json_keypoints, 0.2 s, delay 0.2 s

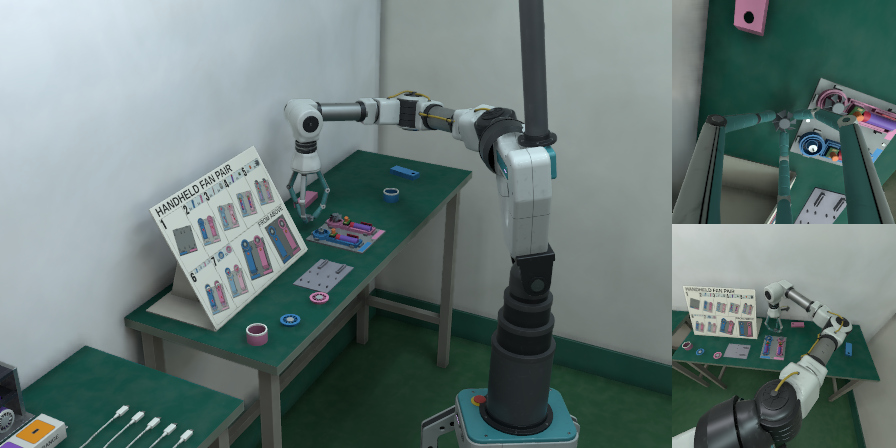R 560 -379 39, 1 0 -100, -75 66 -1, 31, tips 0 -21 199, 20 11 199, -19 11 200. Base. Camera 551 1823 1097, -3 -90 -44, -100 3 0
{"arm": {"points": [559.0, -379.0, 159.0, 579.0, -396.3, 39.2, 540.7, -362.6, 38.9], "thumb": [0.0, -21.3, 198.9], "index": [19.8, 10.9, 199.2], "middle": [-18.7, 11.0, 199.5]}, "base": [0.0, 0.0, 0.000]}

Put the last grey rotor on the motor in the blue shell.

{"arm": {"points": [523.7, -318.2, 181.2, 537.4, -330.3, 61.2, 509.7, -306.9, 61.2], "thumb": [0.0, -8.7, 195.4], "index": [3.0, 2.5, 193.3], "middle": [-0.4, 0.3, 193.0]}, "base": [-0.2, 0.0, 0.000]}
